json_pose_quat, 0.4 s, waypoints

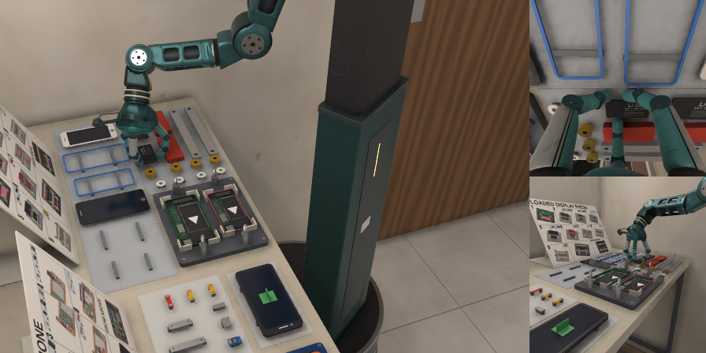R 318 294 18, 0 0 -100, 46 -89 0, 39, tips 0 -18 153, 15 9 153, -41 24 153. Base. Camera -661 1200 1030, 43 -64 -63, -82 -58 3
{"arm": {"position": [0.318, 0.294, 0.018], "rotation": [0.000, -0.972, -0.236, 0.000], "gripper": 0.039, "thumb": [0.000, -0.018, 0.153], "index": [0.015, 0.009, 0.153], "middle": [-0.041, 0.024, 0.153]}, "base": [0.000, 0.000, 0.000]}

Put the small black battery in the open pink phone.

{"arm": {"position": [0.318, 0.294, 0.016], "gripper": 0.035, "middle": [-0.033, 0.019, 0.152]}}
